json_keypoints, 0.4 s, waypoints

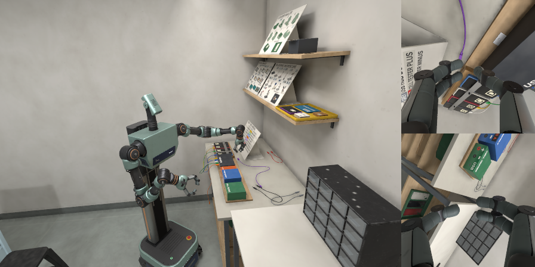R 466 -83 1034, 48 67 -57, -3 66 75, 24, tips 0 -21 130, 12 20 131, -12 20 131. L 397 649 950, -18 20 -96, -47 -88 -10, 17, tips 0 18 145, 12 -17 146, -12 -17 146. Base. Camera 1153 -929 1800, -56 75 -35, 82 57 -8
{"right": {"points": [408.4, -162.5, 1102.9, 466.6, -97.3, 1017.8, 465.2, -68.0, 1050.7], "thumb": [0.0, -21.4, 129.8], "index": [11.5, 19.7, 130.9], "middle": [-11.5, 19.8, 130.6]}, "left": {"points": [418.3, 624.2, 1065.5, 387.9, 632.1, 948.2, 405.4, 665.0, 951.9], "thumb": [0.0, 17.9, 144.9], "index": [11.5, -16.6, 146.4], "middle": [-11.5, -16.5, 146.4]}, "base": [0.0, 0.0, 0.000]}

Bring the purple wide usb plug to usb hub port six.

{"right": {"points": [409.0, -161.1, 1102.8, 467.2, -96.0, 1017.6, 465.8, -66.6, 1050.6], "thumb": [0.0, -21.5, 129.7], "index": [11.5, 19.8, 130.8], "middle": [-11.5, 19.2, 130.6]}, "left": {"points": [420.0, 647.7, 1042.4, 391.4, 652.5, 924.7, 404.7, 683.5, 927.6], "thumb": [0.0, 17.6, 145.7], "index": [11.5, -17.0, 147.1], "middle": [-11.5, -17.2, 146.6]}}
